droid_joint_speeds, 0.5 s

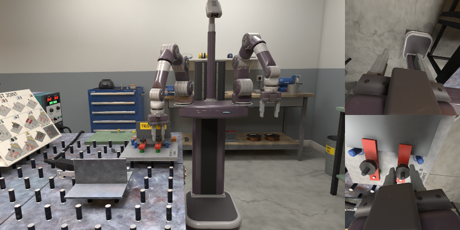R joints 22 19 37 93 1 30 139, 408 -327 129, 1 0 -100, -32 95 0, 35. L joints 15 -14 45 107 0 43 -17, 329 262 231, -1 0 -100, -3 -100 0, 65. Torso joints 685. Base. Camera 1570 -211 481, -98 -3 -19, -3 100 -2

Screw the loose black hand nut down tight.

[0.00, 0.01, -0.01, -0.01, 0.00, 0.01, 0.67, 0.47, 0.00, 0.00, 0.00, 0.00, 0.00, 0.00, 0.00, 0.31, 0.000, 0.000, 0.000, 0.000]
